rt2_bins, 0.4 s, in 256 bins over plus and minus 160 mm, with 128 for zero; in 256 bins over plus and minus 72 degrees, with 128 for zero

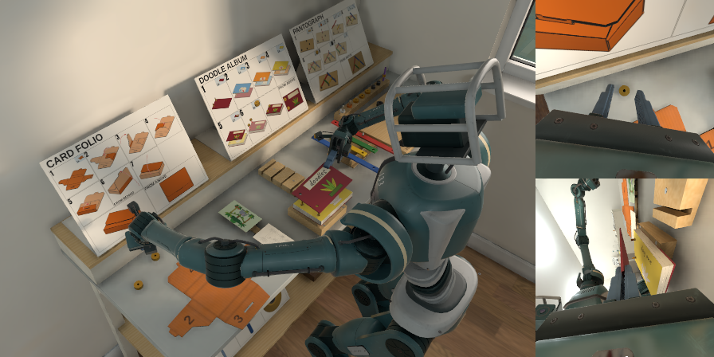R 408 -145 110, -26 96 -14, 10 -12 -99, 3. L 607 445 77, 40 -22 -89, -48 -87 -1, 38. Base. Camera -209 847 1156, 48 -54 -69, -74 -67 1

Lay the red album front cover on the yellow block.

0 121 129 122 127 137 128 254 128 128 128 128 128 128 167 128 128 128
